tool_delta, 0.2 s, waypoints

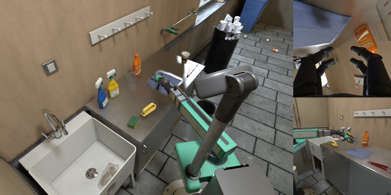R 117 984 1231, -20 48 86, -95 -32 -4, 44, tips 18 -30 147, 18 30 146, -18 30 146, -18 -30 147. Camera 1472, 2 71 70, 100 -3 0

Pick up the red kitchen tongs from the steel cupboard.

R478455517511498499501t500501500i500500500m500500500
